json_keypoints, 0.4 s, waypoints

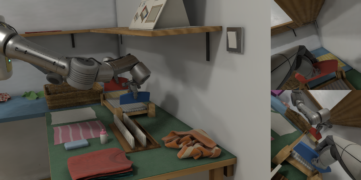R 716 -40 136, 17 38 -91, 0 92 38, 5, tips 17 39 134, 26 61 135, 7 60 135, -11 47 60. L 716 321 156, 34 35 -87, -1 -93 -37, 5, tips 16 -38 134, 27 -59 136, 6 -60 135, -11 -47 60. Base. Camera 253 -1503 517, 30 93 -22, 95 -32 -7
{"right": {"points": [695.5, -84.9, 245.4, 715.9, -51.4, 131.3, 716.0, -28.3, 140.8], "thumb": [16.7, 39.4, 134.2], "index": [25.6, 60.8, 135.2], "middle": [7.2, 60.3, 135.2], "ring": [-11.1, 46.9, 60.2]}, "left": {"points": [674.8, 278.7, 261.0, 715.7, 309.0, 151.6, 715.9, 332.1, 160.9], "thumb": [16.5, -38.3, 134.5], "index": [26.8, -58.7, 136.1], "middle": [6.2, -60.0, 135.1], "ring": [-11.1, -46.9, 60.2]}, "base": [0.0, 0.0, 0.000]}

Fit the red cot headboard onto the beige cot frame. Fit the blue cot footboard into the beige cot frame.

{"right": {"points": [696.6, -78.4, 240.3, 717.2, -42.9, 127.1, 717.4, -24.4, 134.7], "thumb": [17.7, 55.6, 128.2], "index": [24.1, 53.4, 132.6], "middle": [6.2, 50.3, 130.2], "ring": [-11.1, 46.3, 60.3]}, "left": {"points": [674.8, 285.4, 256.4, 715.9, 318.0, 148.0, 716.1, 336.5, 155.5], "thumb": [16.5, -56.3, 128.0], "index": [24.2, -49.0, 132.3], "middle": [6.2, -52.9, 131.8], "ring": [-11.1, -46.3, 60.2]}, "base": [-0.1, 0.1, 0.000]}
